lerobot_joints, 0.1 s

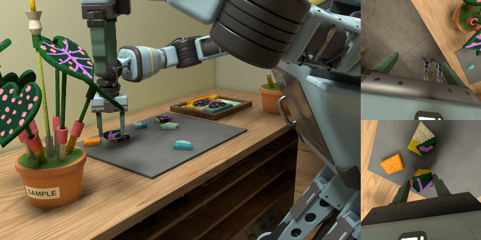R joints 96 34 -76 76 -106 88 125, 594 -238 66, 0 1 -100, -100 -9 -1, 58. L joints 129 48 -74 90 100 -115 45, 512 305 373, -1 -1 -100, 0 -100 1, 110. Torso joints 411. Base. Camera 412 973 470, -3 -96 -29, -100 4 -2
{"right_j1.pos": 96.4, "right_j2.pos": 34.2, "right_j3.pos": -75.8, "right_j4.pos": 75.9, "right_j5.pos": -106.4, "right_j6.pos": 88.1, "right_j7.pos": 124.9, "right_grip.pos": 52, "left_j1.pos": 129.4, "left_j2.pos": 48.2, "left_j3.pos": -74.5, "left_j4.pos": 89.9, "left_j5.pos": 100.1, "left_j6.pos": -115.1, "left_j7.pos": 45.3, "left_grip.pos": 100, "t1.pos": 410.6, "forward.pos": 0.0, "left.pos": 0.0, "turn_left.pos": 0.0}

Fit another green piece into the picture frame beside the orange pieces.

{"right_j1.pos": 95.1, "right_j2.pos": 43.1, "right_j3.pos": -74.8, "right_j4.pos": 85.4, "right_j5.pos": -105.1, "right_j6.pos": 88.8, "right_j7.pos": 123.9, "right_grip.pos": 50, "left_j1.pos": 129.4, "left_j2.pos": 48.2, "left_j3.pos": -74.5, "left_j4.pos": 90.0, "left_j5.pos": 100.1, "left_j6.pos": -115.1, "left_j7.pos": 45.4, "left_grip.pos": 100, "t1.pos": 410.6, "forward.pos": 0.0, "left.pos": 0.0, "turn_left.pos": 0.0}
